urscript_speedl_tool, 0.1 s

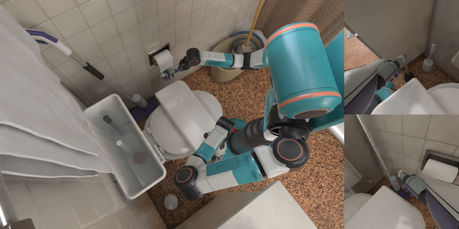R -10 1074 566, -16 79 -59, -75 29 60, 0, tips 65 96 79, 23 87 110, 5 91 116, -14 85 111, -33 75 96. L 191 1080 164, -40 91 10, -38 -27 88, 0, tips 65 -96 80, 23 -87 109, 5 -90 116, -13 -85 111, -33 -75 96. Camera 1177, 0 95 32, 100 0 0

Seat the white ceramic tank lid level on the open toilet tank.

speedl(in_tool([-0.027, 0.024, 0.040, 0.00, 0.00, 0.00]), a=5) # right
rq_move(255) # right
set_thumb([0.000, 0.000, 0.000]) # right
set_index([0.000, 0.000, 0.000]) # right
set_middle([0.000, 0.000, 0.000]) # right
set_ring([0.000, 0.000, 0.000]) # right
set_little([0.000, 0.000, 0.000]) # right
speedl(in_tool([-0.012, -0.011, 0.051, 0.00, 0.00, 0.00]), a=5) # left
rq_move(255) # left
set_thumb([0.000, 0.000, 0.000]) # left
set_index([0.000, 0.000, 0.000]) # left
set_middle([0.000, 0.000, 0.000]) # left
set_ring([0.000, 0.000, 0.000]) # left
set_little([0.000, 0.000, 0.000]) # left
